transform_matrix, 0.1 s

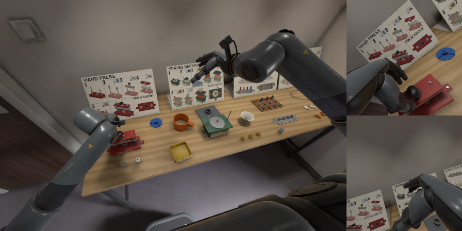R 552 -224 417, 47 60 -64, 84 -53 12, 96, tips 17 -13 122, 29 106 123, 6 107 125, -18 107 121. L 553 156 157, 1 -1 -100, -100 -2 -1, 49, tips 17 -12 124, 26 -78 125, 6 -78 125, -13 -40 67. Base. Head -14 47. Camera 127 -20 656, 66 -17 -73, -25 -97 0
right matrix: 0.274 0.838 0.473 0.552 0.595 -0.534 0.601 -0.224 0.756 0.116 -0.645 0.417; gripper: 0.096; thumb: 0.017 -0.013 0.122; index: 0.029 0.106 0.123; middle: 0.006 0.107 0.125; ring: -0.018 0.107 0.121
left matrix: 0.024 -1.000 0.007 0.553 -1.000 -0.024 -0.008 0.156 0.008 -0.006 -1.000 0.157; gripper: 0.049; thumb: 0.017 -0.012 0.124; index: 0.026 -0.078 0.125; middle: 0.006 -0.078 0.125; ring: -0.013 -0.040 0.067
base: 0.000 0.000 0.000
head: -0.248 0.819

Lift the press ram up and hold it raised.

right matrix: 0.274 0.838 0.472 0.552 0.595 -0.533 0.601 -0.223 0.755 0.117 -0.645 0.417
left matrix: 0.024 -1.000 0.007 0.553 -1.000 -0.024 -0.008 0.156 0.009 -0.007 -1.000 0.148; gripper: 0.041; thumb: 0.017 -0.016 0.124; index: 0.026 -0.073 0.125; middle: 0.006 -0.072 0.125
head: -0.246 0.819
